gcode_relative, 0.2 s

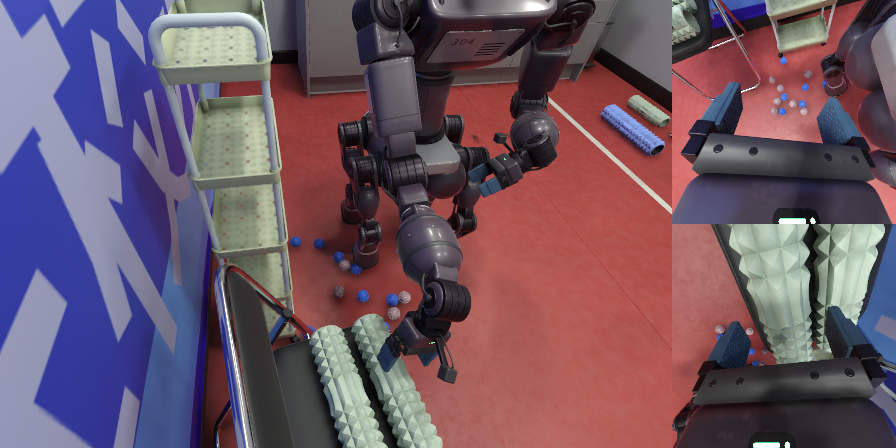R 831 -291 581, 17 -36 -92, 13 -92 38, 94. L 400 50 654, -1 -84 -55, -92 22 -32, 94. Camera 1141 -519 1349, -67 15 -73, 18 98 3

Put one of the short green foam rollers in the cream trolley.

T1 G91 G1 X2.2 Y-7.9 Z-26.3 A0.2 B-0.6 C0.4 S94.0
